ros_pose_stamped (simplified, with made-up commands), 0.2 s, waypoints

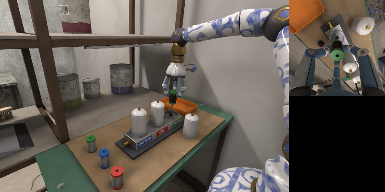R 526 -153 192, 1 1 -100, -48 88 0, 29, tips 0 -20 147, 20 11 146, -21 12 146. Base. Camera 151 445 460, 64 -67 -38, -72 -70 3
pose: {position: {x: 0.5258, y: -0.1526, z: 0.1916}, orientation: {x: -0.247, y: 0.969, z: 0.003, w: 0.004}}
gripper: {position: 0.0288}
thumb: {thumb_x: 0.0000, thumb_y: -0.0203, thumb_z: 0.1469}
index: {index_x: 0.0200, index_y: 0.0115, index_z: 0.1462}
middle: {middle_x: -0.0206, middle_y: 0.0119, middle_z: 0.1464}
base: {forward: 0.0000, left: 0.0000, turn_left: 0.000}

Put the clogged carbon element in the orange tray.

pose: {position: {x: 0.5267, y: -0.1649, z: 0.2094}, orientation: {x: -0.226, y: 0.974, z: 0.004, w: 0.000}}
gripper: {position: 0.0137}
thumb: {thumb_x: 0.0000, thumb_y: -0.0083, thumb_z: 0.1419}
index: {index_x: 0.0070, index_y: 0.0035, index_z: 0.1402}
middle: {middle_x: -0.0066, middle_y: 0.0039, middle_z: 0.1404}
base: {forward: 0.0001, left: 0.0000, turn_left: 0.000}
